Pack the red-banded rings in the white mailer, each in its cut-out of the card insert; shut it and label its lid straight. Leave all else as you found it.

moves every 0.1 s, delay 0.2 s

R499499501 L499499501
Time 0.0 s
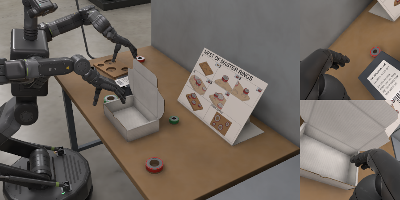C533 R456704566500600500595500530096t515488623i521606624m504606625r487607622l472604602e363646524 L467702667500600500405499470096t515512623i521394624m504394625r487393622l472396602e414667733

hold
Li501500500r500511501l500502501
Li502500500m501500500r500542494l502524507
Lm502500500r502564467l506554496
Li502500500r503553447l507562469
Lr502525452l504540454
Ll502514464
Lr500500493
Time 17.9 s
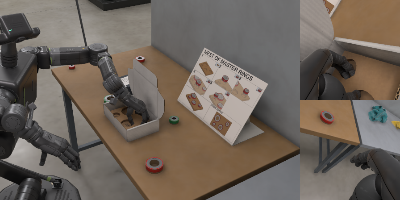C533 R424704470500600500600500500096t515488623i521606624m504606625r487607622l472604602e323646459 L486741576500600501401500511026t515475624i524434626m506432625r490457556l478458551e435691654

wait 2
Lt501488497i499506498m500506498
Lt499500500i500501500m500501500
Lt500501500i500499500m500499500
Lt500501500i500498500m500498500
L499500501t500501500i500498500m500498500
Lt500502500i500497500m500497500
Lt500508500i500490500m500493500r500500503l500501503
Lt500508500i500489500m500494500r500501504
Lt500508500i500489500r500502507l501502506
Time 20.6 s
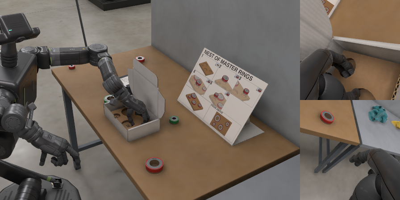C533 R424704470500600500600500500096t515488623i524605624m506606625r490540572l480538570e323646459 L486742576500600501401500511027t516472623i523431625m507430625r490460559l479460553e435691655

R508501506500499492500t500505501i500492501m500495500l500500498 L499495501t499490497i500502499m499509497r499499499
R516503510500498485500 L499490501t499495499i500499500m499507498
R520505513499498481500t500506501i500498500m500495500 L499486501t499499500i500497501m499505499
R521505514499498480500t500505501i500499500m500498500 L499485500t499499500m500504499r500500502l501501502
R521505515500497483500t500513502i500495501m500495500r500501498l500500499 L497481499r500500503l501502503
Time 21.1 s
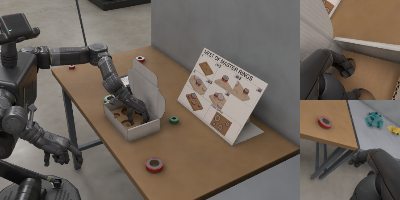C533 R428705472510600500599490501093t515492624i524598625m506602625r490540567l479539560e323647458 L486740576500600501401500511028t516473624i523431625m506430625r490458556l478458551e435690655

R522505515500497487500t500502500i500499500m500499500r500500499l501500500 L495476498t499499499
R523506513499498489500t500498499i500501500m501498500l500500501 L494473498m500503499r500501503l500501503
R525505514499498489500r500500501l500500501 L493472498t500500499r500501503e500483498
R533506519498497490500 L490466500t501500500r500501503l500501503e499479500
R542508523498496491500t500499500i500501500 L486463505t500504501m500495501r500500502
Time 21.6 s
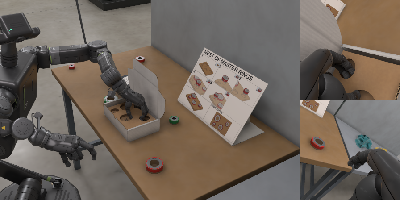C533 R441708479536593500593464505083t515499625i524596626m506598625r490540565l479539559e328654452 L484730576500600501401500511031t515475624i523428626m506431625r490458559l479460554e435686654

R549509526498496495500 L479471521500499500500t500508501i500496500m500491501r500500502
R551509526497496500500 L472482536r500500502l500500502
R551509526497497505500 L469490547r500500502
R550509526498496508500e577564512 L468492550500499501500r500500502e477497548
R551508526498496512500e579550524 L467493551r500500502l501500502e473497548
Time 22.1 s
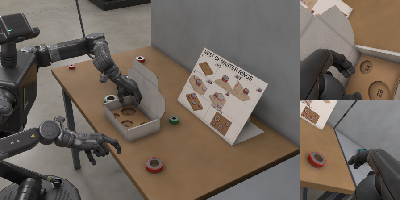C533 R463713489545589500588455512087t515496624i524598626m507598625r490540566l478539560e355682440 L476716582501600501401501510040t515481624i524425626m506426625r490459563l478461557e432678662

R549507526498495515500 L468494549500499501500l501500501e470498546
R541506523498496514500 L473495542500499500500e472501538
R531505517499497511500 L480496533
R526504513499498510500 L483496527
R526504512499498510500 L483497527500499501500
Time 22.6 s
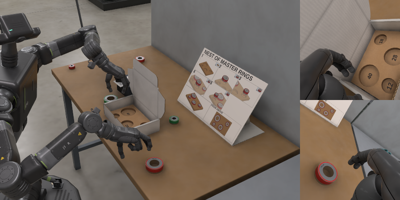C533 R488718502525597500595475520087t515496624i524598626m507598625r490540566l478539560e394704452 L461713607501600500400501508043t515483624i524424626m506424626r490459566l479461559e419678686

R528504514499498510500 L478496535
R528504514500497511500 L473495546500499501500
R519502512500498508500 L469495551
R510500507500499504500 L468494551500499500500
R503500502 L467494550500498500500
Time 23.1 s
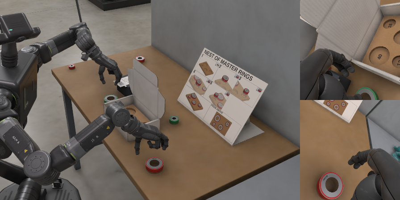C533 R502721508505600500597495525087t515496624i524598626m507598625r490540566l478539560e412704466 L450711624501600500400501507044t515483624i524424626m506424626r490459566l479461559e403679700

R501499500500500500500 L468494548
L467496549500498501500
L468496549500498501500
R499499499 L467496549e425512503
L466496548500498501500e426515496
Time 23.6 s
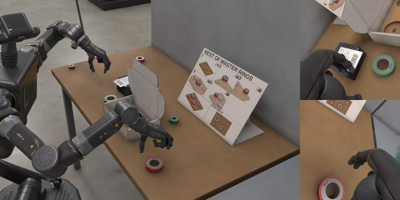C533 R505721510501600500597499526087t515496624i524598626m507598625r490540566l478539560e416703470 L434709650501600500400501505044t515483624i524424626m506424626r490459566l479461559e368683715

L466497546500498500500e431517489
L467497544e440515484
L470498539501499500500e451515483
L474498533500498501500e462514485
L484499519
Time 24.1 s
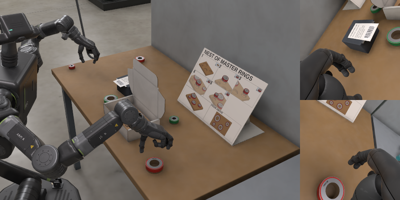C533 R504721510501600500597499526087t515496624i524598626m507598625r490540566l478539560e416703470 L418707674501600500400501502044t515483624i524424626m506424626r490459566l479461559e331691712

L494499507
hold
hold
hold
hold
